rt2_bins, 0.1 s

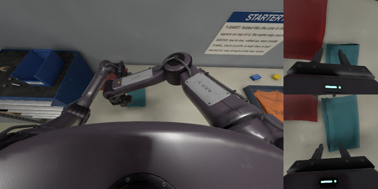R 394 106 72, 34 -9 -93, 1 -99 10, 51. L 565 115 70, 28 -10 -96, 1 -99 10, 51. Base. Head 0 63. Camera 119 2 713, 45 0 -89, 0 -100 0

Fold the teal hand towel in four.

0 128 128 130 128 128 128 137 127 128 130 128 128 128 136 128 128 128 128 128
